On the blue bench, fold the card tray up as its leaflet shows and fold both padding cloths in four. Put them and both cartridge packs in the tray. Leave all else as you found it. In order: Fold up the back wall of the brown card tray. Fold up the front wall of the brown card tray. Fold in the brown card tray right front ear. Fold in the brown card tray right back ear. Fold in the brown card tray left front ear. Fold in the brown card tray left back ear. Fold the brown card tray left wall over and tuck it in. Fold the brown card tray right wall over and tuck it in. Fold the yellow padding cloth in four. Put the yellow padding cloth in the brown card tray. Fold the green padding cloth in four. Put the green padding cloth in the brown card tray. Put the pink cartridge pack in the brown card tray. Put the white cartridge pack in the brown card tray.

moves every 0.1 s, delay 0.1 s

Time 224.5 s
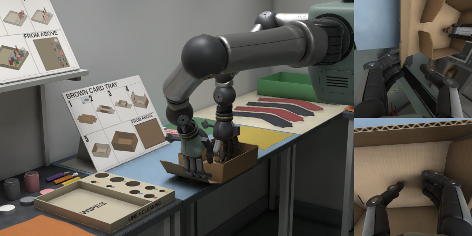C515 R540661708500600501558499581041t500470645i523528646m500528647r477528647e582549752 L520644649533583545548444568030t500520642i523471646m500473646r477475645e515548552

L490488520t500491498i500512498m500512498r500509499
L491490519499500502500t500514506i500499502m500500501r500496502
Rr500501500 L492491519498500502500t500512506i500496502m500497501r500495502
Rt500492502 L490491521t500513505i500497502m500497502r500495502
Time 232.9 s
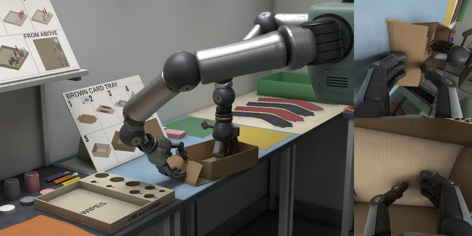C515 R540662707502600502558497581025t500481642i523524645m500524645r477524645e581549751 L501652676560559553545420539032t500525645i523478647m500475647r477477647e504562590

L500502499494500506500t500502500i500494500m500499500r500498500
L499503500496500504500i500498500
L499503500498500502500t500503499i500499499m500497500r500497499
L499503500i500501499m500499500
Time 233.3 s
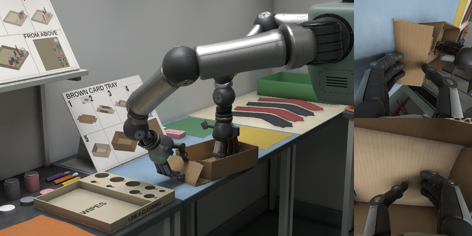C515 R540662707502600502558497581025t500481642i523524645m500523645r477524645e581549751 L500654676555568548551427545036t500528645i523471647m500474647r477475647e503559590

L499503500t500503499i500499500m500497500r500496500
L499503499
L499503499t500502500i500497500m500496500r500496500
hold
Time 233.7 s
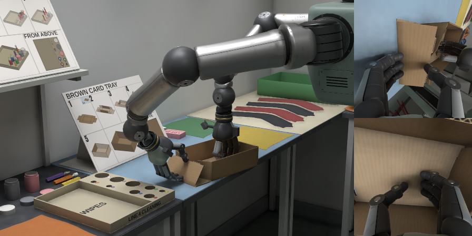C515 R540662707502600502558497581025t500481642i523524645m500524645r477524645e581549750 L500655675555569548552427545044t500534645i523471647m500472647r477472647e503559591

L500501500t500499500r500498500
Lt500498500
L501501501t500497500
Lt500496500
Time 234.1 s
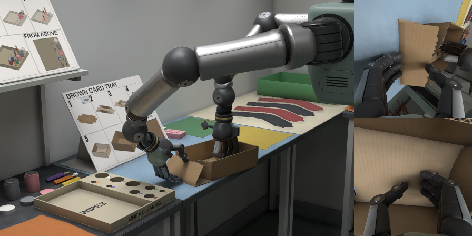C515 R540662707502600502558497581025t500481642i523524645m500524645r477524645e581549750 L499656675555569548552427545049t500536645i523469647m500469647r477469647e503559591

Lt500495500
hold
L500500500499500501500t500494499
L499501499496500505500t500493499
L498502498492500509500
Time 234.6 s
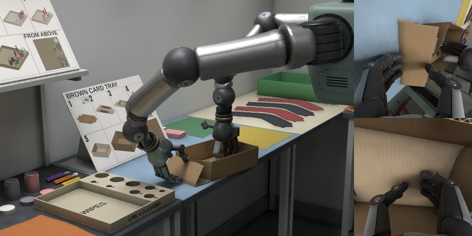C515 R540662707502600502558497581025t500481642i523524645m500524645r477524645e581549750 L499656675554569548552428545049t500536645i523469647m500469647r477469647e503559591

L497503497490500511500t500491499
L496504496491500510500t500489498
Lt500486498
L498504498498500501500t500483498
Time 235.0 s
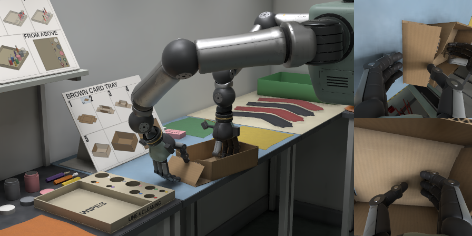C515 R540662708501600502558497581026t500480642i523524645m500524645r477524645e581549750 L498655674545580539561440552055t500541646i523469647m500469647r477469647e503554592

L500504499503500496500t500480497
L502503501506499492500t500479497
L502502501508499490500t500479496
L502501502508499491500t500480496
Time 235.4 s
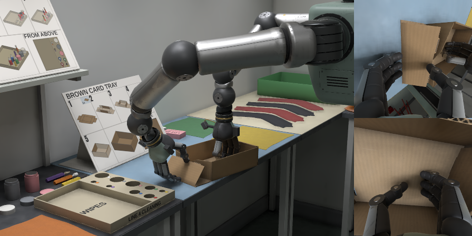C515 R540662708501600502558497581026t500480642i523524645m500524645r477524645e581549751 L499655675550575543557434549051t500538645i523469647m500469647r477469647e503556592

L501502501505500495500
L500502500501500498500
hold
hold
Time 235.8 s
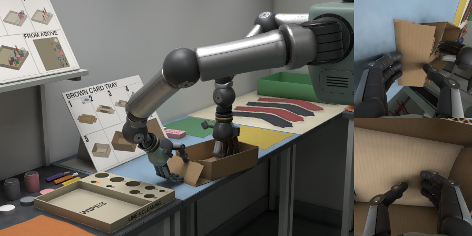C515 R540662708501600502558497581026t500480642i523524645m500524645r477524645e581549751 L500655676557566549550425543044t500531645i523469647m500469647r477469647e504560591

L499502499498499502500t500488497i500499500m500499500r500499500
L499502498497499504500t500489497
L498502498496500504500t500493498i500496500m500497500r500496500
L498502498496500504500t500491498i500499500m500499500r500499500
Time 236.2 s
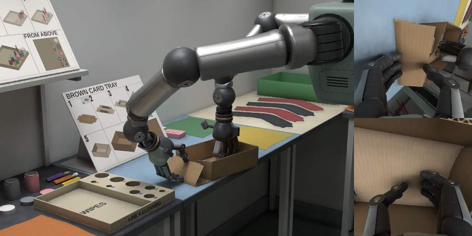C515 R540662708501600502558497581026t500480642i523524645m500524645r477524645e581549751 L500655676555568548552427545045t500531645i523468647m500468647r477468647e503559591

L498501498496500504500t500495499i500496500m500496500r500496500
L498501497496499504500t500493498i500499500m500499500r500499500
L498501498496499504500t500497499i500496500m500496500r500496500
L498501498497500504500t500494499i500500501m500499500r500499500
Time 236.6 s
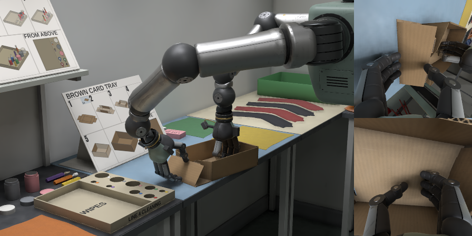C515 R540662708501600502558497581026t500480642i523524645m500524645r477524645e581549751 L500655675551573545555432548050t500534645i523465646m500466647r477466647e503557591

L498501498497500504500t500498499i500497500m500496500r500497500
L499501498496500503500t500496499i500499500m500499500r500499500
L499500499496500503500t500499500i500496500m500496500r500496500
L499500499497500504500t500502500i500495500m500495500r500495500
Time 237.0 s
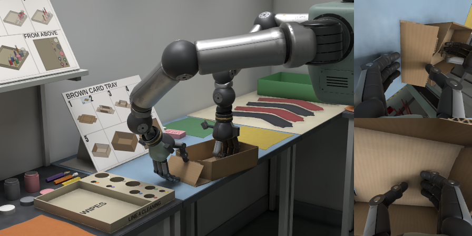C515 R540662708501600502558497581026t500480642i523524645m500524645r477524645e581549751 L499654674548577542558436551056t500537645i523463647m500463647r477463646e503555591

Lt500503500r500495500
Lt500503500
Lt500503500
Lt500503500
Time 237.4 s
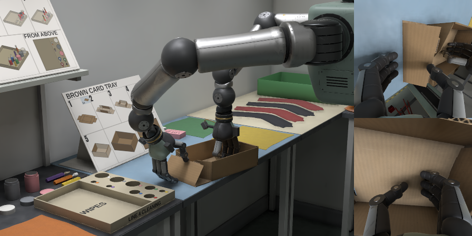C515 R540662708502600502558497581026t500480642i523524645m500524645r477524645e581549751 L498654674545580540560440552064t500540645i523459647m500459647r477459647e503554591

hold
Lt500502500
hold
hold
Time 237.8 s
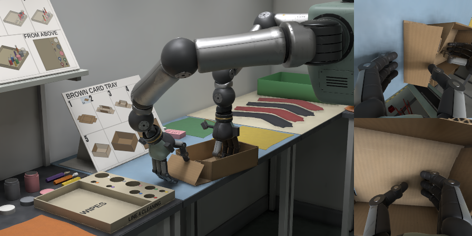C515 R540662708502600502558497581026t500480642i523524645m500524645r477524645e581549751 L498655674545580540560440552067t500543645i523459647m500459647r477458646e503554591

hold
L502500502498500501500
L504501503498500502500
L504502503498500503500
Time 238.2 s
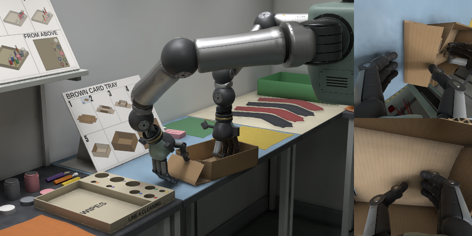C515 R540662708502600502558497581026t500480642i523524645m500524645r477524645e581549751 L498655674545580539560440553067t500544645i523459647m500459647r477458646e503553591

L504502503497500503500
L504501503
L504501503499500501500
L504500503499500502500
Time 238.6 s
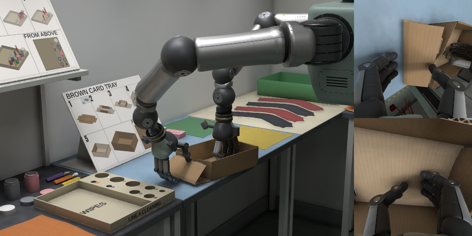C515 R540662708502600502558497581026t500480642i523524645m500524645r477524645e581549751 L500655675542583537562444555068t500544645i523459647m500459647r477458646e503553592

L504500504
L503499504
L503498503t500500501
L503497503
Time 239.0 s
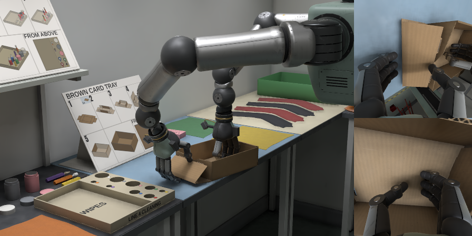C515 R540662708502600502558497581026t500480642i523524645m500524645r477524645e581549751 L501655676541584536563445555067t500543645i523459647m500459647r477458646e503553593

L503498502
hold
L501499501t500502500
hold
